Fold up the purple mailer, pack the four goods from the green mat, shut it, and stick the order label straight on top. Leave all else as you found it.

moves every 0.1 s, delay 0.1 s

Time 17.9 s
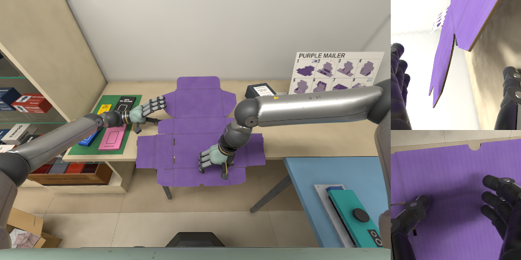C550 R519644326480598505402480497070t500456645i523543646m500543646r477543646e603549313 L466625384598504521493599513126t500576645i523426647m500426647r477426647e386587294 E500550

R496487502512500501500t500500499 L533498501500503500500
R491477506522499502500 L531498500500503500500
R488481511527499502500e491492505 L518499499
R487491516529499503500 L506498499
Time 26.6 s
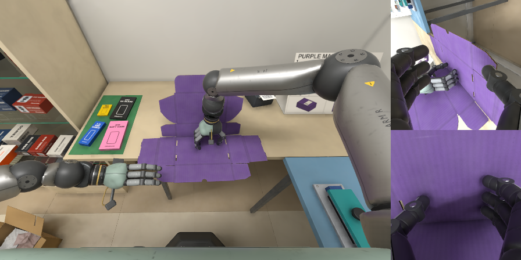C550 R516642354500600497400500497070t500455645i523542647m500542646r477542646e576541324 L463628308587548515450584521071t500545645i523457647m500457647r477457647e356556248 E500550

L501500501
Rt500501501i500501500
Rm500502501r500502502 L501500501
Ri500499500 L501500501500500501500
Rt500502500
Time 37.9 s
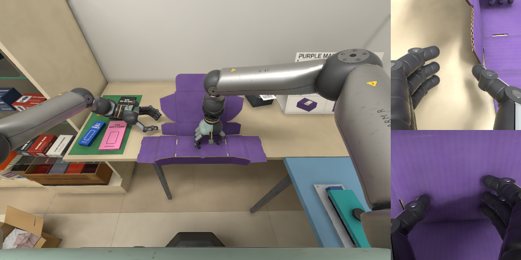C550 R516642354499600498400499498069t500456645i523543646m500543647r477543647e576540323 L456636383586551508500515401043t500531645i523470646m500470646r477470646e387570303 E500550

L526501491497500495500
L519498479496500496500e491507490
L515496474494500496500
L516497474490500495500
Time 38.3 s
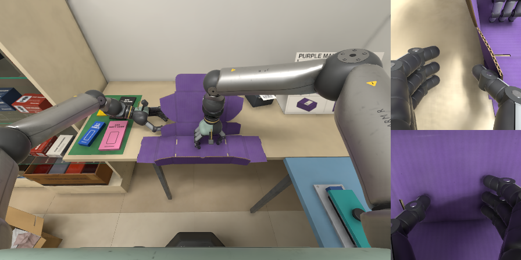C550 R516642355499600498400499498069t500455645i523543646m500543647r477543647e576540323 L465636377589546505501509400043t500531645i523470646m500470646r477470646e385574300 E500550

L520498478487500494500t500501500i500499500m500499500r500499500
Rm500501500 L525499484490500493500
L528501489496500492500t500499500i500502500m500502500r500502500
L526506491506500493500t500495500i500506500m500506500r500506500
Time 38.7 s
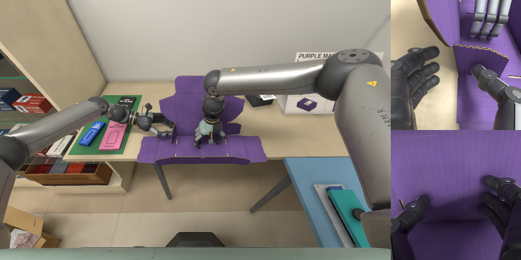C550 R516642355499600498400499498070t500455645i523543646m500543647r477543647e576540323 L474635369593538499501494400043t500531645i523470646m500470646r477470646e386580298 E500550

L522508492513500494500t500491500i500509500m500509500r500509500
L513505496510500496500t500489500i500511500m500511500r500511500
L506502499504500499500t500496499i500502499m500501499r500501499
hold
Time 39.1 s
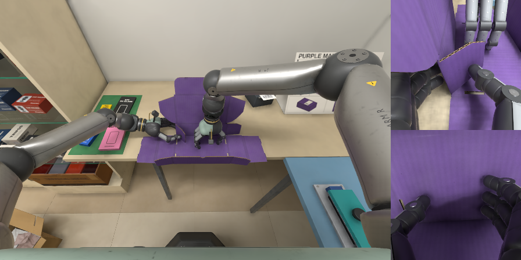C550 R516642355499600498400499498070t500455645i523543646m500543647r477543647e576540323 L481637366595531502500507400027t500524645i523477647m500479647r477479647e386585296 E500550

L502500501t500493498i500505499m500503499r500503499
hold
Rr500505500 L502500501t500494499
L502500501t500495499i500506499
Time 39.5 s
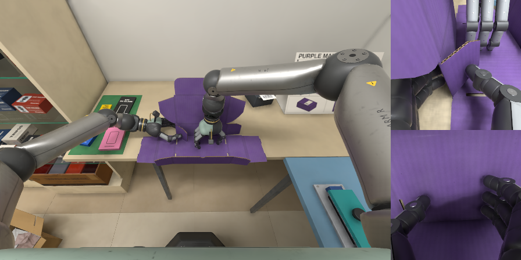C550 R516642355499600498400499498070t500455645i523543646m500543647r477543647e576540323 L481637367595531503501507400022t500520644i523478646m500481645r477481645e387585296 E500550

L502500501t500495499i500506499m500502500r500502500
Lt500495499m500502500r500502500
Rr500505501 Lt500494499i500506499m500503500r500503500
Lt500494498i500506498m500503499r500503499
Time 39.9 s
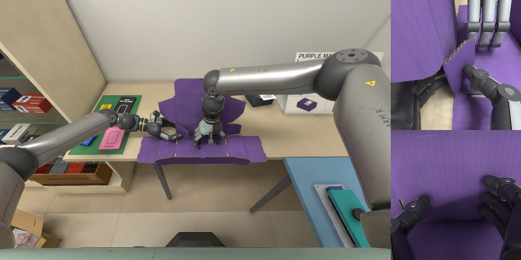C550 R516642355500600498400500498070t500455645i523543646m500543646r477543646e576540323 L482637367595531503501507400016t500517644i523481646m500483645r477483645e387585296 E500550

Lt500493498i500507498m500504499r500504499
Rm500500501 Lt500493497i500507498m500504499r500504499
Rr500505502 Lt500493498i500507499
Lt500493497i500508498m500504499r500503499
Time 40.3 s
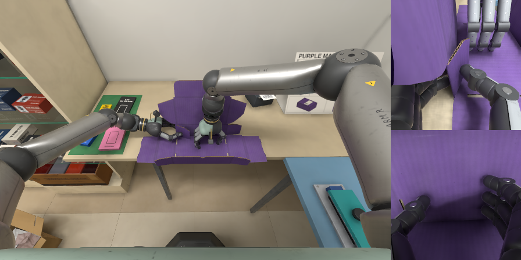C550 R516642355500600498400500498070t500455645i523543646m500543646r477543646e576540323 L482637367595531503501507400008t500513642i523485645m500487645r477487644e387585296 E500550

Lt500493498m500504499r500503500
Lt500496499i500505499r500502500
Rt500497501 L500500499t500501500i500501500m500499500r500499500
L499500498t500503500i500498500m500498500r500498500
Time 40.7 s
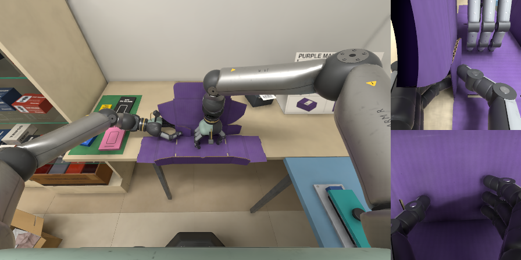C550 R516642355499600498400499498070t500455645i523543646m500543647r477543647e576540323 L482637367595531503501507400003t500510642i523487645m500489644r477490644e387585296 E500550

L499500497t500503500i500498500m500498500r500497500
L500500497t500502500i500498500m500498500r500497500
L500500497t500502500
R503511497 L499500497i500499499m500499500r500498500
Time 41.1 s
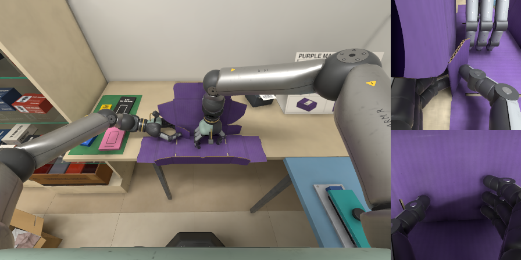C550 R516642355499600498400499498070t500455645i523543646m500543647r477543647e576540323 L481637366595531503501507400011t500513642i523483646m500485645r477487644e386585295 E500550

Rr500506501 L497500497t500507501i500496500m500495500r500495501
L495500497t500506501i500498499m500497500r500496501
L491500497t500510502i500494500m500493500r500492501
Rt500498500m500500499 L486500497t500508502i500496500m500497501r500496501
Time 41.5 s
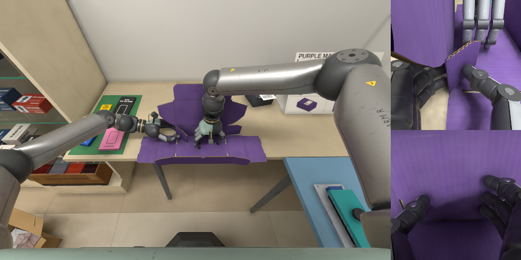C550 R516642355499600498400499498070t500455645i523543646m500543647r477543647e576540324 L479637365595531503501507400022t500520643i523478646m500480645r477481645e384584294 E500550

L476497500499500503500t500511502i500493500m500494501r500493501
L468494502498500507500t500505501i500497501m500497501r500496501
Rr500506501 L463491501497499511500t500506500i500495500m500494500r500493500e486473499
L464490493496499513500t500507500i500494500m500492500r500492500
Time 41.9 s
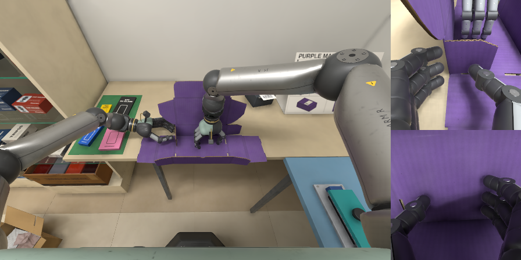C550 R516642355499600498400499498070t500455645i523543646m500543646r477543647e576540323 L467636365593537503501505400034t500527645i523473646m500475646r477475646e379577292 E500550

Rm500500501 L474494475498500509500r500492500
L484501458500500504500t500505500i500496500
L488504450501500502500
Rt500497500 L489503448502501502500
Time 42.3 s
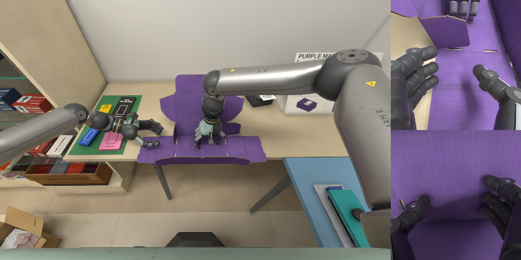C550 R516642355499600498400499498070t500456645i523543646m500543647r477543646e576540324 L457635352588548503501503400047t500533645i523468646m500468646r477468646e368572279 E500550

L489503447502501501500
L490504448502500500500
L493505449502500500500
L500505451
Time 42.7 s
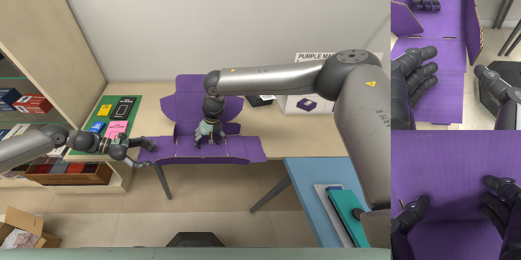C550 R516642355499600498400499498070t500455645i523543646m500543647r477543646e576541324 L452637329587549504501507400049t500534645i523467646m500468646r477467646e359566260 E500550

L513505462500501497500
Rm500501500 L525504474500501494500
L530502493500500493500e504511510
L529499508500500494500
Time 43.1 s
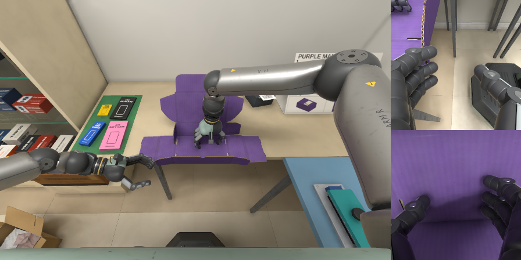C550 R516642355499600498400499498070t500455645i523543646m500543647r477543646e576541324 L459639315590544504501507400049t500534645i523467646m500468646r477467646e359566257 E500550

L520497519500501496500
Rt500497501 L511497524500501497500
L507496525500500497500
Rr500505501 L508497523
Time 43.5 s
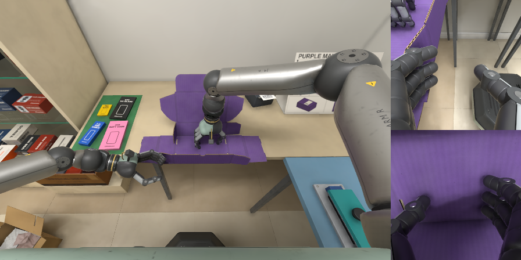C550 R516642355499600498400499498070t500455645i523543646m500543647r477543646e576540324 L466637323592538503501508400049t500534645i523468646m500468646r477467646e362571265 E500550

L511497520500500498500t500499500i500499500r500501500
L517497519500501497500t500498500i500500501m500501500r500501500
Rt500499500 L523497516500501498500t500499500m500500501
L526497511500500499500t500494499i500498502m500503500r500503500
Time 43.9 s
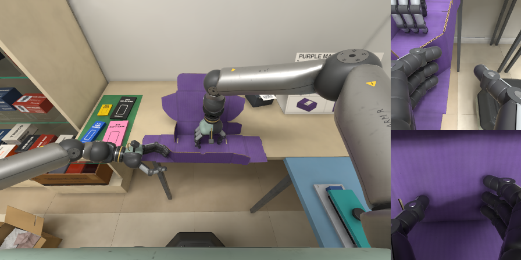C550 R517642355500600499400500499071t500454645i523543646m500542646r477542646e577540324 L470637331594535503501507400047t500534645i523477644m500469646r477468646e366576271 E500550

Rr500507501 L529498506t500485497i500499501m500508499r500508499
Rt500501500 L528501501500501500500t500476493i500507499m500513497r500513498
L518501499t500477492i500511497m500513497r500513497
L507500499t500483495i500511498m500511498r500511498
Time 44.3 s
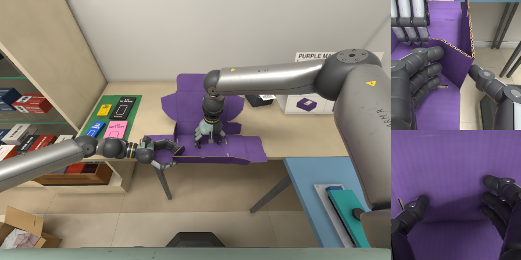C550 R516642355500600499400499498071t500454645i523543646m500543646r477543646e576540323 L481637333594534503500507400023t500519642i523478645m500478645r477477645e369580275 E500550

L502499499t500488497i500512498m500509499r500509499
L502499499t500490498i500512498m500508499r500508499
Lt500490497i500512497m500507499r500507499
Rr500506502 L502500500t500490497i500510497m500506499r500506499
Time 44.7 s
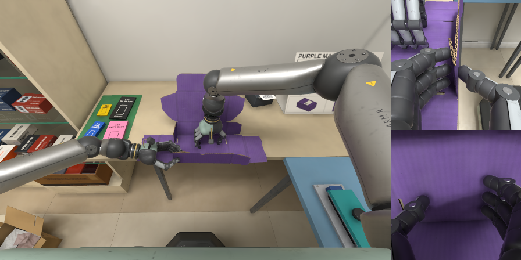C550 R516642355500600499400499498071t500454645i523543646m500543646r477543646e576540324 L482637332594534503501507400003t500509640i523487644m500489643r477488643e369580275 E500550

Rt500501501 L502500499t500493499m500504500r500503500
Lt500497500i500506499m500502500r500500501
Rm500501501r500507502 Lt500501502i500504500m500500501r500497502
Lt500499500i500506498m500501500r500498501
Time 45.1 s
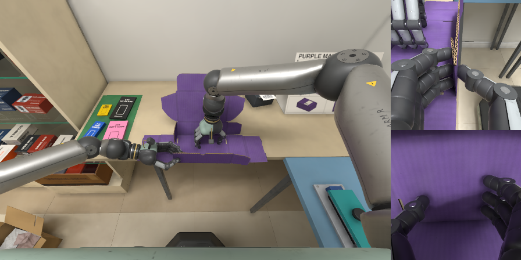C550 R516642355499600499400499498072t500454645i523543646m500543647r477543647e576540324 L482637332594534503501507400002t500510641i523487645m500490644r477491644e369580275 E500550

Rt500502500m500499500 Lt500490496i500510496m500506498r500503499
Rr500507501 Lt500485493i500511496m500507498r500506498
Lt500483492i500512496m500508497r500508497
Rt500502500r500507501 L502500500m500508497
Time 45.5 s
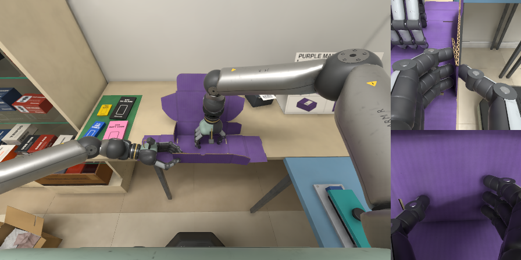C550 R516642355499600499400499498071t500455645i523543646m500543647r477543647e577540324 L482637332594534503501507400001t500510642i523489645m500491644r477493643e369580275 E500550

Li500513495m500509497
Lt500483492
Rr500507501 Lr500506498
hold
Rt500503500
hold
Lt500488495i500509497m500506498r500504499
L502500501t500496498i500503499m500502499r500501499
L502500502t500501500i500499500m500499500r500499500
L501500503
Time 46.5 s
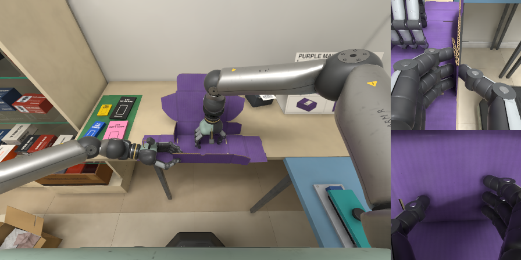C550 R517642355499600499400499498071t500455645i523543646m500543647r477543647e577540324 L482637332594534503501507400002t500511643i523489645m500491645r477493644e369580275 E500550

L501500503i500499500m500499500r500499500e501497504
L501500503t500500499i500499500m500499500r500498500
L500500503t500501500m500498500r500498500
L498500502t500505500i500495500m500494501r500493501
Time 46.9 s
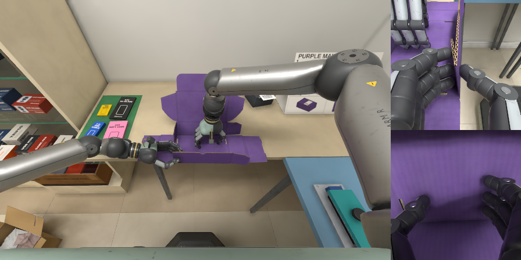C550 R516642355499600499400499498071t500455645i523543646m500543647r477544647e576540324 L482637334594534503501507400006t500514643i523486646m500490645r477491644e369580276 E500550

L495500503t500503500i500497500m500496501r500496501
L491500503t500506501i500494500m500493501r500492502
L487500502t500510501i500490500m500491501r500490502
L477499501500500502500t500515501i500486500m500488501r500487502
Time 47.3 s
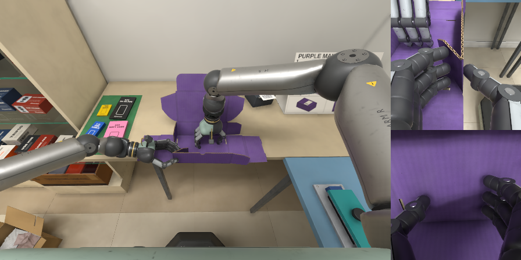C550 R516642355499600499400499498071t500455645i523543646m500544647r477544647e576540323 L478637335594534503501507400021t500521644i523479646m500482646r477483646e368578275 E500550

Rr500506500 L467499499500500504500t500517500m500488501r500487501
Rm500498499 L458498495500499507500t500509500i500495500
Rm500498500r500505501 L456497493500499509500t500502500m500495500
L473498495500500506500
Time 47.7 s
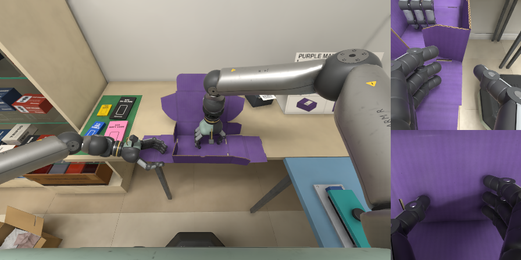C550 R517642355500600499400500498070t500455645i523543646m500543646r477544646e576540323 L461636333590543504501507400045t500534644i523469646m500471647r477471647e363570268 E500550

hold
hold
hold
Rt500503500 L497496508515511506500
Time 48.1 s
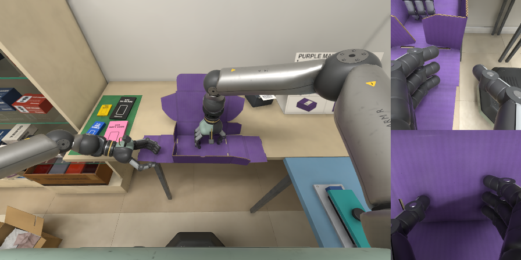C550 R516642355499600499400499498070t500455645i523543646m500543646r477543646e576540323 L459636333590544504501507400044t500532645i523470646m500470647r477470647e362570267 E500550

L494493517530522511500
Rt500504500 L494492522535526513500
Rt500504501 L494492521536526514500e508486525
L493491520535525514500
